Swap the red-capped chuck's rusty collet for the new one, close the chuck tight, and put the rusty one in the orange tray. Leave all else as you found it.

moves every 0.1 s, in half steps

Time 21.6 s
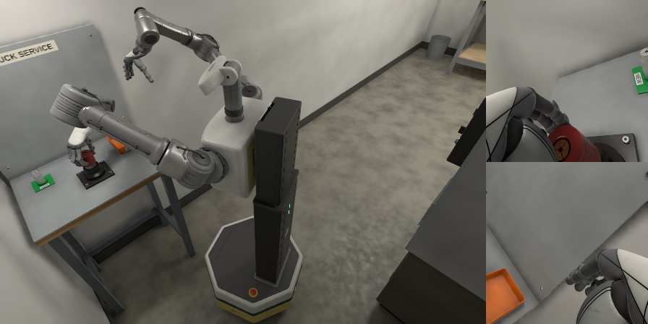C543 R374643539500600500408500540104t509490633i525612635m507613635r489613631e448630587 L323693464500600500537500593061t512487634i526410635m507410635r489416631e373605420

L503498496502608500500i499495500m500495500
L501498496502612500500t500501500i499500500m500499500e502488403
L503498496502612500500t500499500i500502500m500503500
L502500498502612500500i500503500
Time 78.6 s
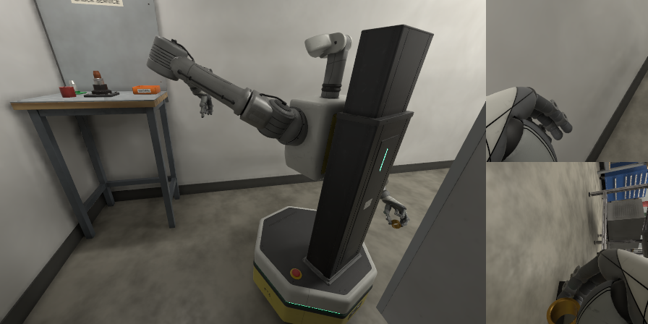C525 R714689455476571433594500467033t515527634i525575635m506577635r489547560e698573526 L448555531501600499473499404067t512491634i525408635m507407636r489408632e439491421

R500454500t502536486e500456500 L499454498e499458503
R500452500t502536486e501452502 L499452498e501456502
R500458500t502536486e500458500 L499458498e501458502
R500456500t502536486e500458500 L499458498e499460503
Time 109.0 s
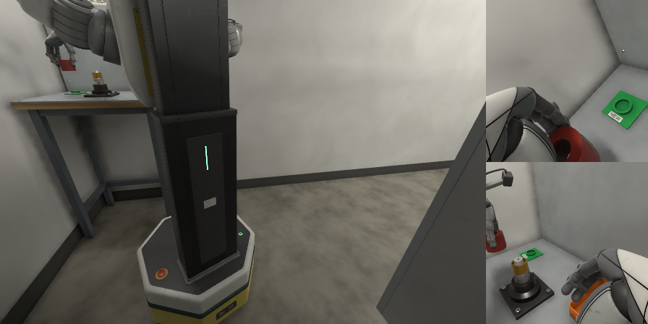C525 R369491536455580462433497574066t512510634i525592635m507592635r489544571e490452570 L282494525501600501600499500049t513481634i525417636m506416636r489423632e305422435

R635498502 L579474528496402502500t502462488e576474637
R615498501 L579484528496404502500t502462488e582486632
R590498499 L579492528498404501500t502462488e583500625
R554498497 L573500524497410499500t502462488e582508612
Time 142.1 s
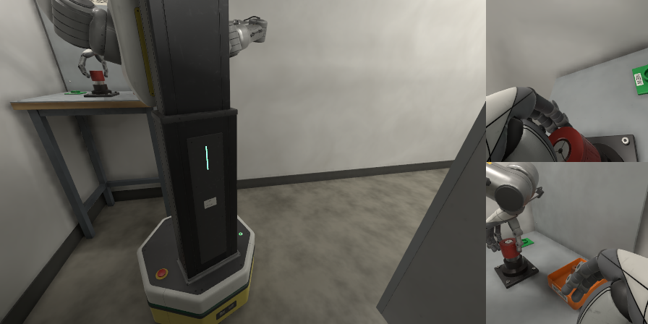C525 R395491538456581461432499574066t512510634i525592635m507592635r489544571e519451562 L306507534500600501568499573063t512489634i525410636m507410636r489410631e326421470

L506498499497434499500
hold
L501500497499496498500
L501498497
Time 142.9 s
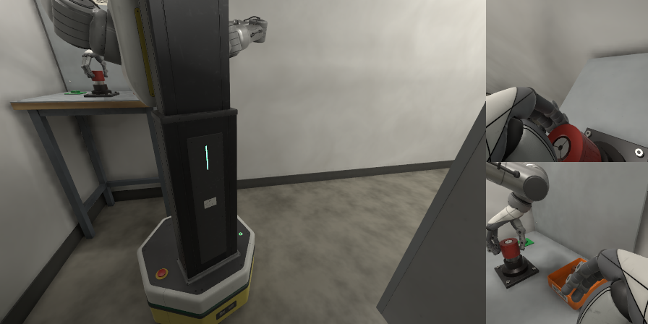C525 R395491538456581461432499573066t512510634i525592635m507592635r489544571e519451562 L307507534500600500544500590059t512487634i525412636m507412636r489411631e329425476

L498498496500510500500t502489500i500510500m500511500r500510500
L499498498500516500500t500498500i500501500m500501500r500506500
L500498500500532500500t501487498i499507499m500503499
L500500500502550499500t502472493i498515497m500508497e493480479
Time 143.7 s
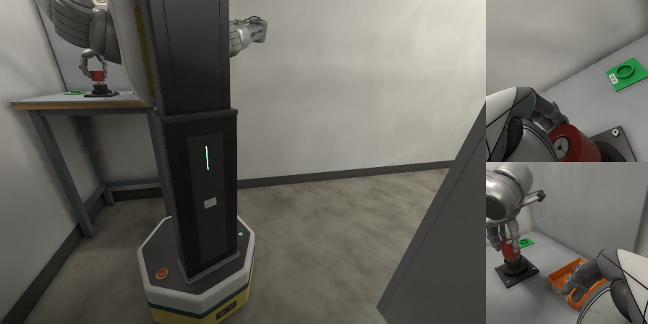C525 R396491537456581461432498573066t512510634i525592635m507592635r489544571e519451562 L307507534500600499594500533049t513480634i525415635m506416636r489420631e323417463

L497498499502604499500t503462488
L497498499502606499500t503461487
L498498501502606499500t503461487
L498498501503604497500t503461487m500514496e430544404
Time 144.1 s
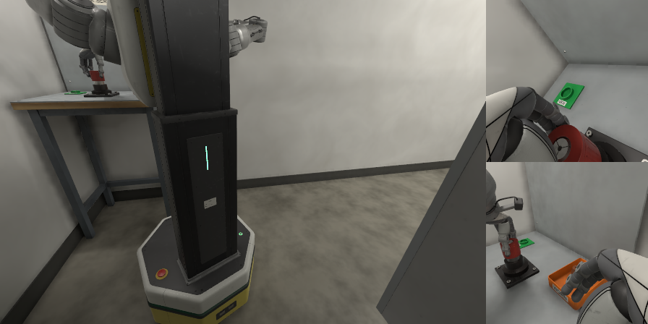C525 R395491537456581461432499573066t512510634i525592635m507592635r489544571e519451562 L307507534499600499591500458049t513481634i525416635m506417636r489423631e311418444

L500498500503604497500t503460487
L500498500501602497500t503460487
L500498500502596499500t503460487e478516451
L502498499501588497500t503460487
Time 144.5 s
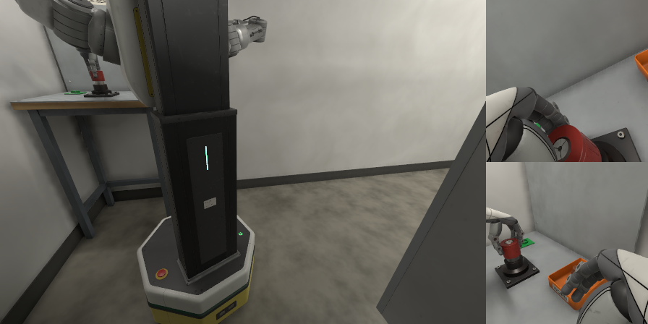C525 R395491537456581461432499574066t512510634i525592635m507592635r489544571e519451562 L306507534499600499538499408048t513481634i525416635m506417635r489423631e302425428

L500498500501580497500t503460487
L501498502502574499500t502461487e484530499
L503498501500570500500t502460488e467568500
L503498501498576501500t502460488i498523495e458598508
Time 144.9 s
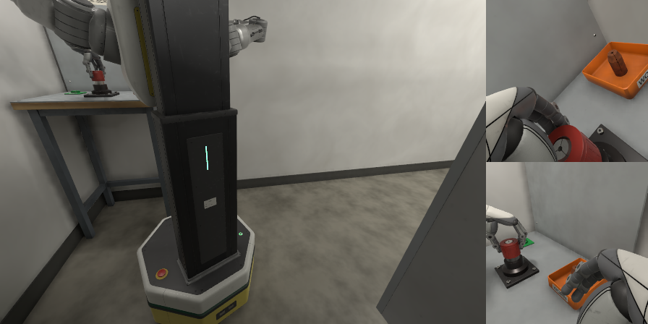C525 R395491537456581461432498574066t512510634i525592635m507592635r489544571e519451562 L306507534499600500484500401048t513482634i525417635m506418635r489423631e299431425

L503498501497586499500t502460488e464604527
L503498501499594498500t502460488
L504498500499602498500t502460488
L504498500497606499500t502460488i498523495
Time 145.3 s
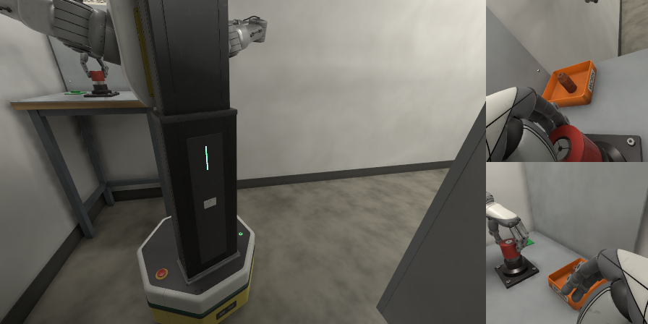C525 R395491537456581461432499574066t512510634i525592635m507592635r489544571e519451562 L306507534499600501433500426048t513482634i525417635m506418635r489423631e294448433

L504498500497606499500t502460488e525544612
L504498498497606499500t502461488
L504500498498606501500t502461488e548524621
L504500498496606502500t502461488e561512619
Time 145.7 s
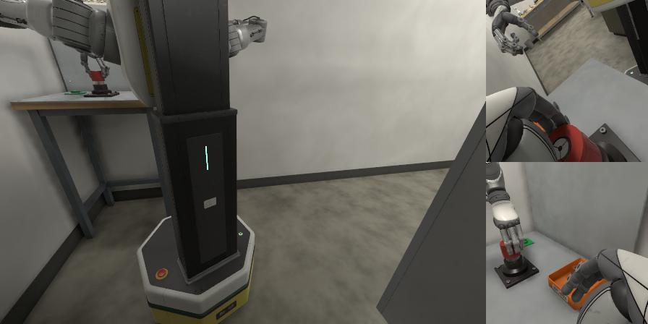C525 R395491537456581461432499574066t512510634i525592635m507592635r489544571e519451562 L306507535500600502400500503048t513481634i525416636m506418635r489423631e299456454

L504498498497606503500t502461488
L503498497497592503500t502461487i498524494e558498588
L503498497496552502500t501461487i498525494
L501498493495520504500t501461488
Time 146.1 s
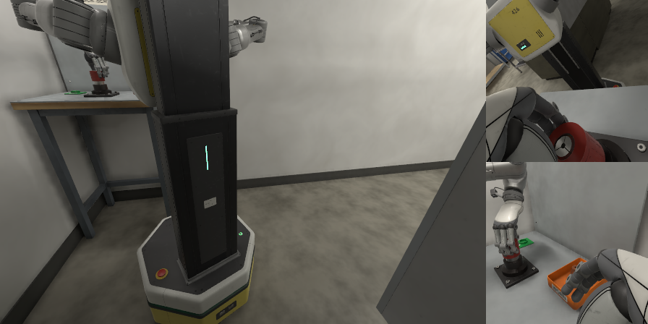C525 R395491538456581461432499574066t512510634i525592635m507592635r489544571e519451562 L307507535501600502418500557047t514480634i524415635m505420635r489423631e309455469

Lt501462488i499527494m501510497
Lt501462488
L495498489496502502500t500476495i500516498m501506499
L495498489496498502500t500496500i500503500m500501500
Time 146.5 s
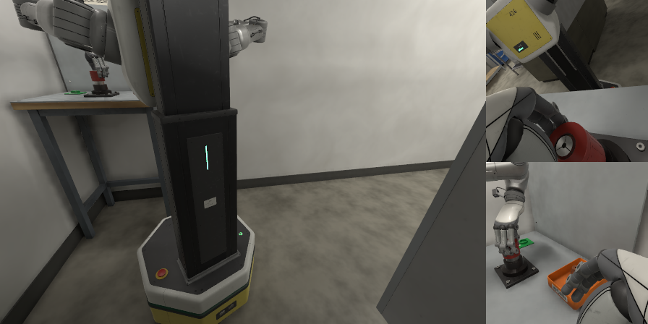C525 R396491538456581461432499574066t512510634i525592635m507592635r489544571e519451562 L307507536501600501419500559046t514480634i524415636m506420635r489423631e309455470

L497496488499496503500t500501500i500499500m500499500r500499500
L497496488499496503500
L496498491498496501500t500499500i500499500m500499500r500498500
L497498493498494501500t500499500i500499500m500499500r500498500
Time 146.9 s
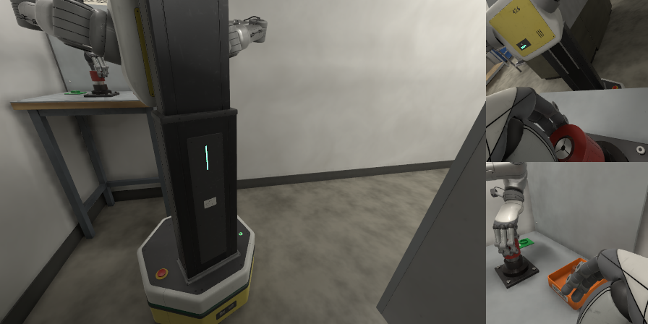C525 R395491537456581461432499573066t512510634i525592635m507592635r489544571e519451562 L307507535501600501417500556052t513484634i524413636m505418635r489422631e308455469

L498486495498494501500t500502500i500496500m500497500r500495500
L499458494t499507499i500492499m501492499r500489500e513478509
L500428487498494501500t498510499i500490500m501488499r500487500e514454502
L504402470499482503500t498510500i500489500m501488500r500486500e499440474
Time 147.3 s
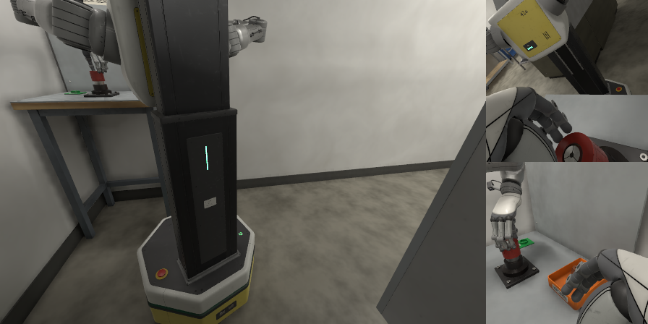C525 R395491538456581461432499573066t512510634i525592635m507592635r489544571e519450562 L307502535501600501416500554062t512488634i524408635m506412635r489414631e309449468

L508396446498472501500t499509500i501490500m500490500r500488500e479442435
L512414415500464500500t499507500i501492499m500493500r500491500e456448395
L513438402499460498500t499504500i500496500m500496500e453458378
L511458414499466498500i500499500e466472397
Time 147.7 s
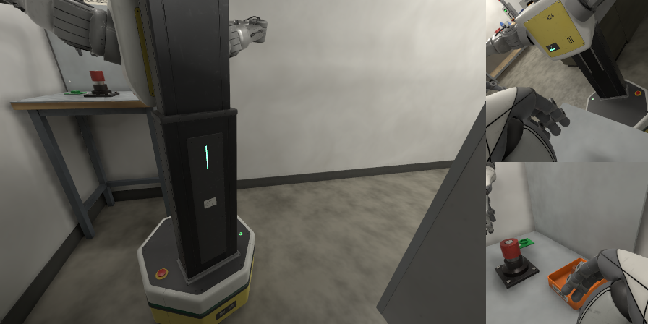C525 R395491537456581461432499573066t512510634i525592635m507592635r489544571e519451562 L309482519499600501405499531086t511499634i525395635m506399635r489399631e302437447

L508472441499478498500i500502500r500499500
L507488473499490498500i500503500
Li500503500
L502500499
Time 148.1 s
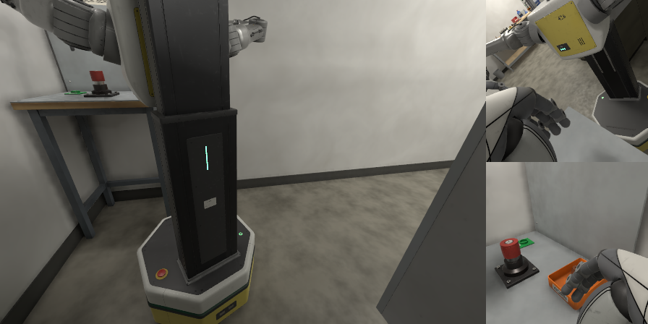C525 R395491537456581461432499573066t512510634i525592635m507592635r489544571e519451562 L311478512499600501402499521085t510500634i525398635m506399635r489399631e299435437

hold
hold
hold
hold
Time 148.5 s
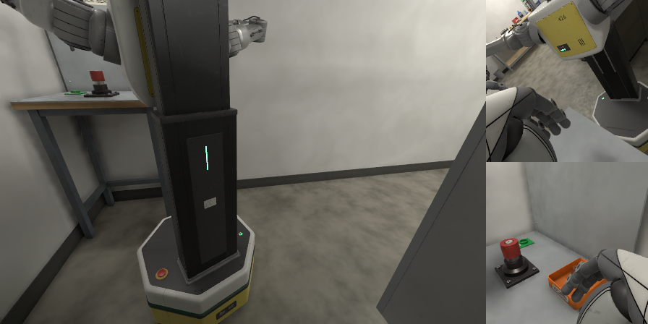C525 R395491537456581461432499573066t512510634i525592635m507592635r489544571e519451562 L310478512500600500402500521085t510500634i525399635m506399635r489399631e299435437

hold
hold
hold
hold
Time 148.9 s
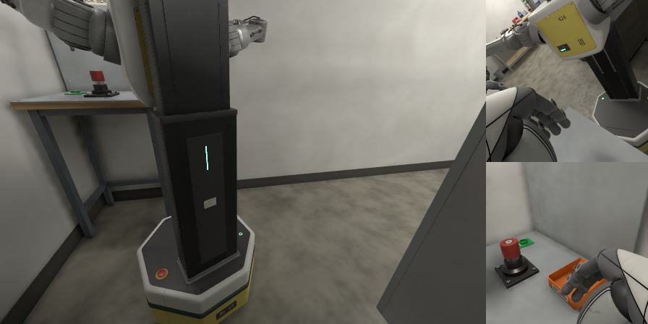C525 R395491537456581461432499573066t512510634i525592635m507592635r489544571e519451562 L310478512500600500402500521085t510500634i525399635m506399635r489399631e299435437

hold
hold
hold
hold
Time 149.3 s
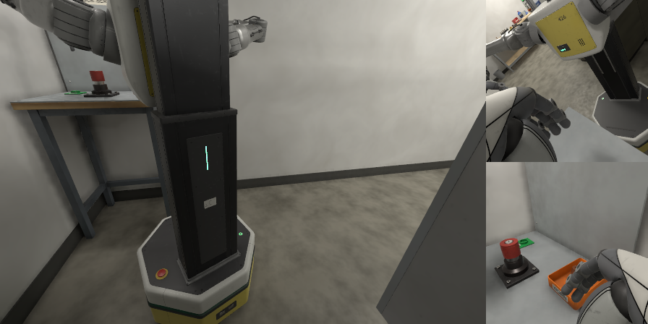C525 R395491537456581461432499573066t512510634i525592635m507592635r489544571e519451562 L310478512500600500402500521085t510500634i525399635m506399635r489399631e299435437

done
